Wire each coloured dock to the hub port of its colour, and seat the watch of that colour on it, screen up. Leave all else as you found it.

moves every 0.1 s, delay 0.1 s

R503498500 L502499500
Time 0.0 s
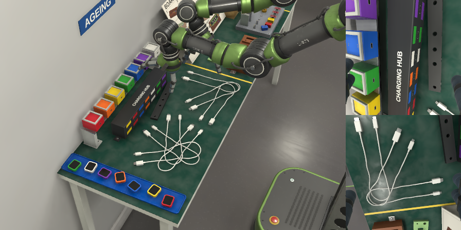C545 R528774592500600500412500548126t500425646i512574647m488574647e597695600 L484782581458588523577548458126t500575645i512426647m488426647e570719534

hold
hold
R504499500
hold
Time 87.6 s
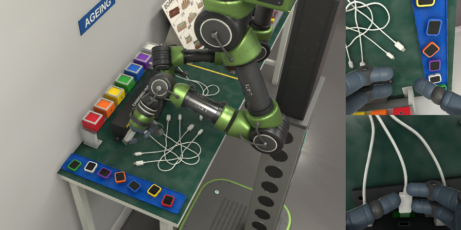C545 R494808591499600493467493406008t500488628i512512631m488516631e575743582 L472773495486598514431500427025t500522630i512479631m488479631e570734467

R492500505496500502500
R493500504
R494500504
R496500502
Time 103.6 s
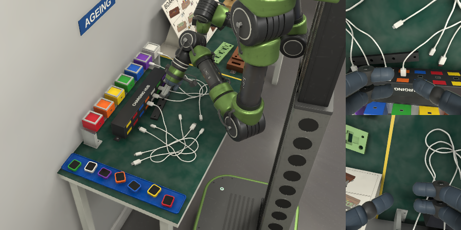C545 R528777626492600501487500401022t500480630i512519631m488519630e611740584 L497779558481596521447508416022t500520629i512481630m488481630e555744486

hold
hold
hold
hold
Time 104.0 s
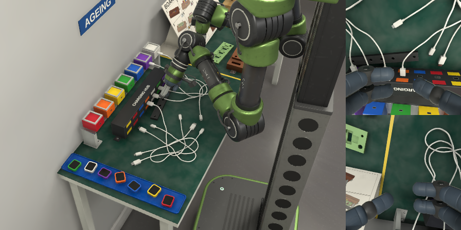C545 R528777626492600501487500401022t500480630i512519631m488519630e611740584 L496779557481596521447508416022t500520629i512481630m488481630e554744486

L487507490497501498500i500501500m500501500
L472516480493503496500
L460530471488505494500
L458542470484506492500
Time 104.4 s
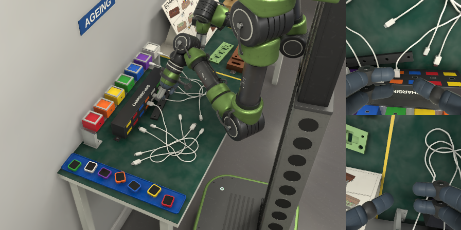C545 R528777626492600501487500401022t500480630i512519631m488519630e611740584 L489783553485598515445505417021t500520629i512481630m488481630e553744488

L468552477483506492500
L481557486484506493500
L492555494488505495500
L498547498492503498500
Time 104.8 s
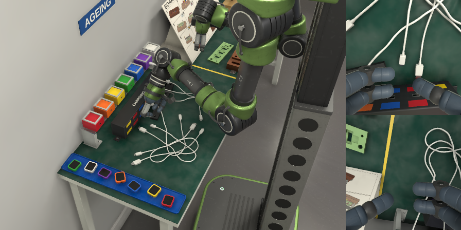C545 R528777626492600501487500401022t500480630i512519631m488519630e611740584 L481804546495600497439494421021t500520629i512482630m488482630e548743494

L501531499496501499500
hold
hold
hold
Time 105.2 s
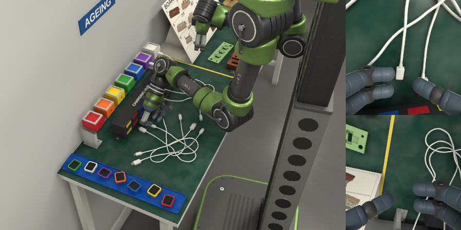C545 R528777626492600501487500401022t500480630i512519631m488519630e611740584 L481809546496600494438493421021t500520629i512482630m488482630e547743496

hold
hold
L501503500499500495500
L502506500498500491500
L502509501497500487500
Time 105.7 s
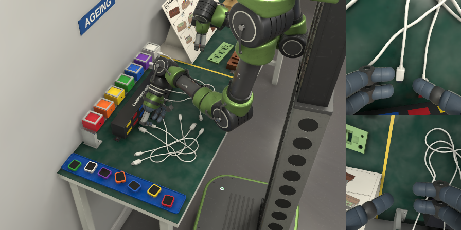C545 R528777626492600501487500401022t500480630i512519631m488519630e611740584 L481810546500600493438495422021t500520629i512482630m488482630e545742497

L502510501497499487500
L501512501497499490500
L501513500
L501511500
